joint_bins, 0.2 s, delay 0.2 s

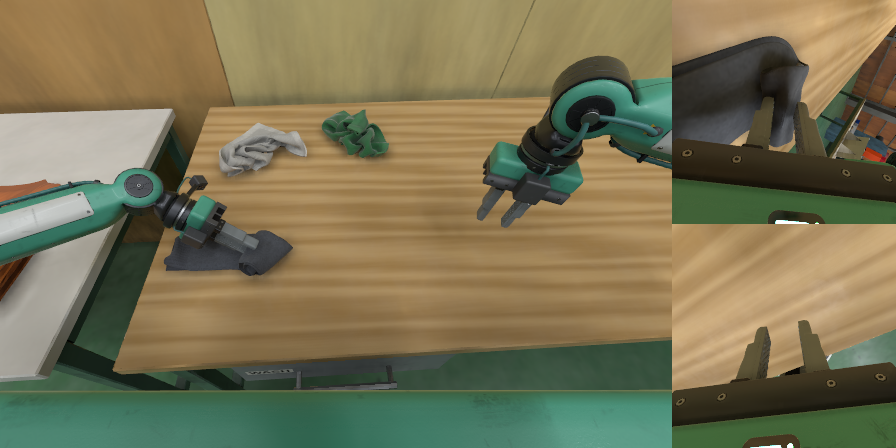R joints 99 65 -92 128 -81 88 -99, 446 -269 951, 0 8 -100, -32 -95 -8, 30. L joints 63 65 -81 114 127 -53 15, 458 174 841, -16 -80 -57, -10 -56 82, 22. Torso joints 551. Base. Head 0 52. Camera 129 0 1335, 61 0 -79, 0 -100 0

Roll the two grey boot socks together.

128 128 128 128 128 128 128 70 136 134 129 129 121 116 137 51 128 128 128 128 128 128
